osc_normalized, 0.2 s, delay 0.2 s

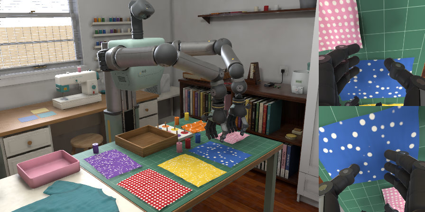R 554 -4 83, -1 0 -100, -94 33 0, 42, tips 0 -30 145, 23 29 146, 0 29 146, -23 29 146. L 600 127 85, 0 -1 -100, 95 -33 0, 42, tips 0 31 145, 23 -29 147, 0 -29 147, -23 -29 147. Base. Camera 1167 -1211 624, -60 75 -27, 78 62 -4

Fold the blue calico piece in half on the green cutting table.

[-0.001, -0.001, 0.001, 0.000, 0.000, 0.000, 0.34, 0.000, 0.000, 0.000, 0.000, 0.000, 0.000, 0.000, 0.000, 0.000, 0.000, 0.000, 0.000, -0.001, -0.001, 0.001, 0.000, 0.000, 0.000, 0.33, 0.000, 0.000, 0.000, 0.000, 0.000, 0.000, 0.000, 0.000, 0.000, 0.000, 0.000, 0.000, 0.001, -0.001, -0.005]
